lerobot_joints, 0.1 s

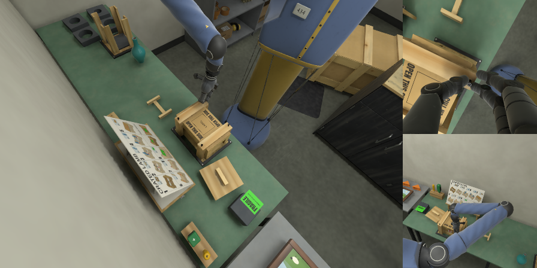R joints 101 54 -121 133 -73 -15 -14, 535 -315 208, 6 -8 -100, -100 -1 -6, 9, tips 0 -14 177, 15 23 178, -15 12 178. Torso joints 868. Base. Camera 1121 -84 1059, -40 -15 -90, -47 88 6
{"j1.pos": 100.9, "j2.pos": 54.0, "j3.pos": -121.1, "j4.pos": 133.3, "j5.pos": -72.9, "j6.pos": -15.0, "j7.pos": -14.0, "grip.pos": 6, "thumb_x.pos": 0.0, "thumb_y.pos": -13.8, "thumb_z.pos": 177.0, "index_x.pos": 15.2, "index_y.pos": 22.5, "index_z.pos": 178.1, "middle_x.pos": -15.2, "middle_y.pos": 12.2, "middle_z.pos": 177.9, "t1.pos": 868.0, "forward.pos": 0.0, "left.pos": 0.0, "turn_left.pos": 0.0}

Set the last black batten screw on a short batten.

{"j1.pos": 100.9, "j2.pos": 54.0, "j3.pos": -121.1, "j4.pos": 133.3, "j5.pos": -72.9, "j6.pos": -15.0, "j7.pos": -14.0, "grip.pos": 6, "thumb_x.pos": 0.0, "thumb_y.pos": -18.0, "thumb_z.pos": 176.2, "index_x.pos": 15.2, "index_y.pos": 22.6, "index_z.pos": 178.0, "middle_x.pos": -15.2, "middle_y.pos": 15.0, "middle_z.pos": 177.0, "t1.pos": 868.0, "forward.pos": 0.0, "left.pos": 0.0, "turn_left.pos": 0.0}
